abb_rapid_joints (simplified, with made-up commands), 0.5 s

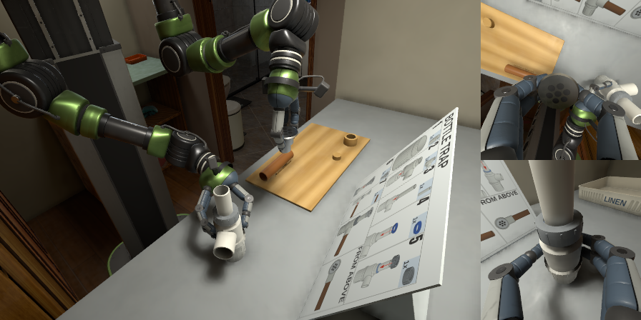R joints -58 12 50 -102 -37 -142, 519 113 86, 88 -34 -34, -36 -93 0, 49, tips 0 -32 144, 12 34 147, -12 34 146. L joints 20 3 110 39 -99 114, 485 295 210, 0 1 -100, 55 -84 -1, 30, tips 0 22 145, 12 -25 146, -12 -24 146. Torso joints 768. Base. Camera 890 -50 544, -70 40 -59, 55 83 -10
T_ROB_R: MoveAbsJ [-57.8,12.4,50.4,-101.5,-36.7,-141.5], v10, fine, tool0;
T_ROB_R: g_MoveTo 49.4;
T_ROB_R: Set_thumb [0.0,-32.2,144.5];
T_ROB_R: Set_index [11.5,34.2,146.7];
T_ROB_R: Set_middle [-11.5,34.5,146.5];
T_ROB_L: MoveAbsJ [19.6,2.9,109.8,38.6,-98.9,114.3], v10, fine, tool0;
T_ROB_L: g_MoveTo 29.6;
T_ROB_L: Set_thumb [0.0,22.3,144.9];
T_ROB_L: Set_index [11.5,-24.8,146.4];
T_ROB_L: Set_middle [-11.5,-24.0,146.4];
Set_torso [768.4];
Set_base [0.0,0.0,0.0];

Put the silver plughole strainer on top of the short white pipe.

T_ROB_R: MoveAbsJ [-57.8,12.4,50.3,-101.7,-36.7,-141.3], v10, fine, tool0;
T_ROB_R: g_MoveTo 34.7;
T_ROB_R: Set_thumb [0.0,-0.8,132.4];
T_ROB_R: Set_index [11.5,5.2,138.7];
T_ROB_R: Set_middle [-11.5,6.3,138.5];
T_ROB_L: MoveAbsJ [1.2,5.3,111.4,34.6,-93.6,127.8], v300, fine, tool0;
T_ROB_L: g_MoveTo 14.9;
T_ROB_L: Set_thumb [0.0,11.6,141.8];
T_ROB_L: Set_index [11.5,-15.1,143.6];
T_ROB_L: Set_middle [-11.5,-14.3,143.6];
Set_base [0.2,0.1,0.0];
